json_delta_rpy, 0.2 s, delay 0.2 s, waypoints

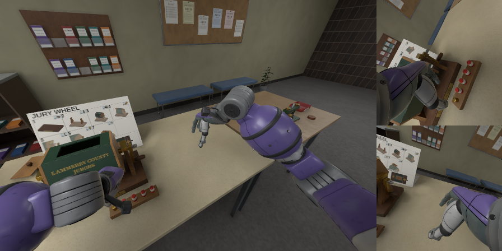R 532 -154 1021, 0 26 -97, 100 2 0, 48, tips 15 4 125, 15 91 125, 6 44 74, -10 41 66. L 438 161 925, 7 31 -95, -98 20 0, 30, tips 15 -15 125, 15 -78 125, 7 -43 74, -10 -41 66. Base. Head -15 35. Camera 165 -22 1348, 79 -21 -57, -25 -97 0

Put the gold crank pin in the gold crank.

{"right": {"position": {"x": -0.1, "y": -0.2, "z": 0.6}, "thumb": {"thumb_x": 0.1, "thumb_y": -0.2, "thumb_z": 0.0}, "index": {"index_x": -0.1, "index_y": -0.1, "index_z": 0.0}, "middle": {"middle_x": 0.0, "middle_y": 0.0, "middle_z": 0.1}, "ring": {"ring_x": 0.0, "ring_y": 0.1, "ring_z": -0.5}}, "left": {"position": {"x": -1.4, "y": 13.2, "z": -33.9}, "rotation": {"roll": 1.5, "pitch": -0.3, "yaw": -3.5}, "thumb": {"thumb_x": 0.0, "thumb_y": 0.8, "thumb_z": -0.1}, "index": {"index_x": 0.1, "index_y": -0.4, "index_z": -0.1}, "middle": {"middle_x": 0.0, "middle_y": -0.3, "middle_z": -0.7}, "ring": {"ring_x": 0.1, "ring_y": 0.2, "ring_z": -0.8}}, "base": {"forward": 0.4, "left": 0.1, "turn_left": 0.0}}
